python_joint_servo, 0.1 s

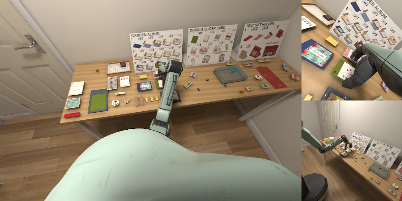R joints 35 28 98 16 -90 -21, 637 -305 67, 2 -1 -100, 99 -17 2, 89, tips 19 2 149, 31 110 150, 8 110 150, -13 48 79. Torso joints 553. Base. Head -19 58. Camera 96 -23 720, 51 -18 -84, -33 -94 0
arm.servo_j([0.615, 0.488, 1.703, 0.271, -1.573, -0.362])
arm.gripper.move(0.089)
arm.move_thumb(0.019, 0.002, 0.149)
arm.move_index(0.031, 0.110, 0.150)
arm.move_middle(0.008, 0.110, 0.150)
arm.move_ring(-0.013, 0.048, 0.079)
torso.move(0.553)
base.move(0.000, 0.000, 0.000)
head.move(-0.335, 1.005)

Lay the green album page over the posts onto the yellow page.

arm.servo_j([0.615, 0.480, 1.695, 0.271, -1.557, -0.366])
arm.move_thumb(0.019, 0.001, 0.149)
